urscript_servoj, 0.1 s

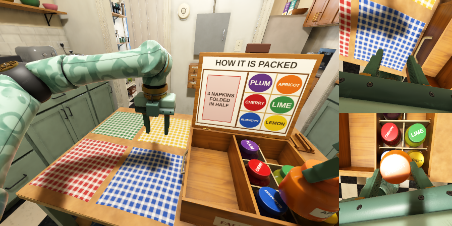R joints 131 51 -87 125 136 -104 82, 448 -162 240, 31 16 -94, 45 -89 0, 59. L joints 127 47 -96 107 149 -119 118, 484 217 192, 1 1 -100, 30 -95 -1, 50. Torso joints 230. Base. Head 25 30. Camera 197 39 449, 79 36 -50, 42 -91 0
servoj([2.2857, 0.8834, -1.5211, 2.1732, 2.3772, -1.8170, 1.4299]) # right
rq_move(118) # right
servoj([2.2166, 0.8120, -1.6812, 1.8630, 2.5938, -2.0712, 2.0561]) # left
rq_move(139) # left
set_torso([0.230])
set_base([0.000, 0.000, 0.0000])
set_head([0.4350, 0.5222])

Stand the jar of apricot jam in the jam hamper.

servoj([2.2885, 0.8855, -1.5192, 2.1734, 2.3801, -1.8182, 1.4294]) # right
rq_move(141) # right
servoj([2.2167, 0.8114, -1.6811, 1.8638, 2.5933, -2.0706, 2.0571]) # left
set_base([0.005, 0.032, -0.0337])
